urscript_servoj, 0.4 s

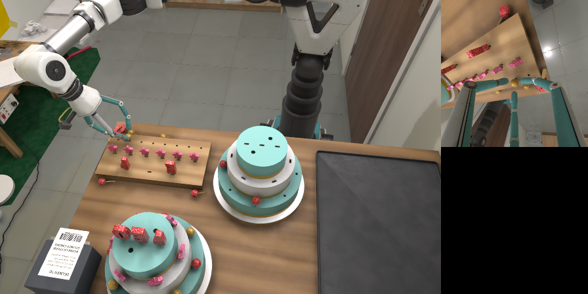R joints 100 71 -98 59 -72 101 -53, 512 -514 887, -19 30 -94, -74 -67 -6, 31, tips 0 -22 200, 19 11 200, -19 10 200. Torso joints 271. Base. Camera 1039 -29 1638, -58 -20 -79, -27 96 -4
servoj([1.7417, 1.2341, -1.7090, 1.0359, -1.2560, 1.7629, -0.9279])
rq_move(210)
set_thumb([0.000, -0.022, 0.200])
set_index([0.019, 0.011, 0.200])
set_middle([-0.019, 0.010, 0.200])
set_torso([0.271])
set_base([0.000, 0.000, 0.0000])

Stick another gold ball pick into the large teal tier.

servoj([1.7148, 1.2438, -1.7097, 1.0632, -1.2492, 1.7294, -0.9179])
set_thumb([0.000, -0.022, 0.199])
set_index([0.019, 0.010, 0.200])
